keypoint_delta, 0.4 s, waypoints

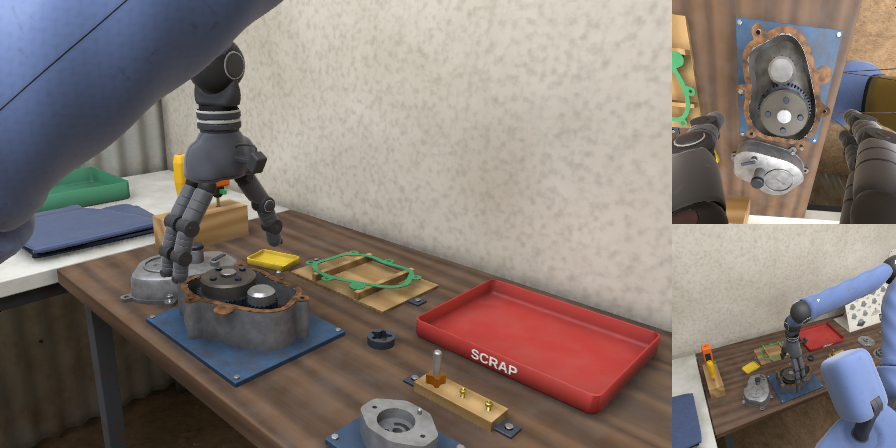R -160 295 786, 0 100 1, -69 0 -72, 152, tips 0 -91 176, 15 89 178, -15 89 178. Camera 1238, 0 31 95, 100 0 0

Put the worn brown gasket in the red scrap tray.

R503552497500501499500500499t500500500i500500500m500500500
